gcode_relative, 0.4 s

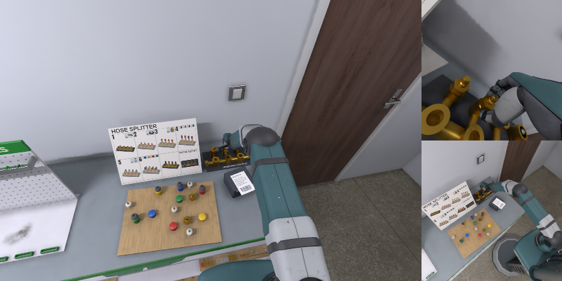R 780 70 68, 11 2 -99, 99 6 12, 31, tips 16 25 123, 23 73 126, 5 69 125. Base. Camera 21 172 928, 69 -1 -73, -2 -100 0

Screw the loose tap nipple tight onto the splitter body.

G91 G1 X0.0 Y0.0 Z0.0 A0.0 B0.0 C0.0 S40.3
M100 (thumb) -1.1 -1.4 0.7
M100 (index) 0.8 -0.9 0.0
M100 (middle) 0.5 2.4 0.5
